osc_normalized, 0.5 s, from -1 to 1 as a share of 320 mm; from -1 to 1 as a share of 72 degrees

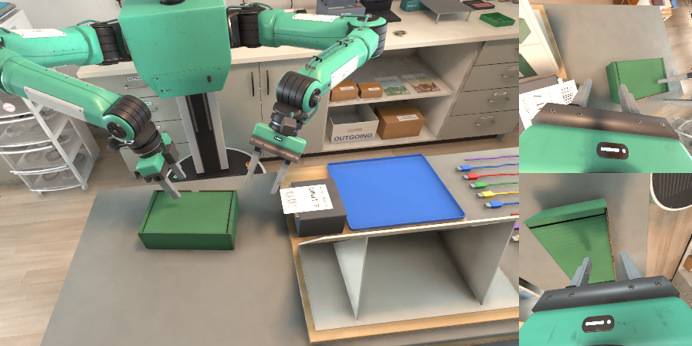R 613 -42 109, 5 25 -97, -98 21 0, 55. L 704 158 161, 39 -48 -79, -53 -82 23, 52. Base. Camera 1164 92 659, -70 9 -71, 18 98 -5

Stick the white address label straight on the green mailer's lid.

[-0.046, -0.338, 0.058, 0.017, -0.188, 0.325, 0.21, -0.093, 0.111, 0.048, -0.119, 0.023, 0.275, 0.29, 0.000, 0.000, -0.001]
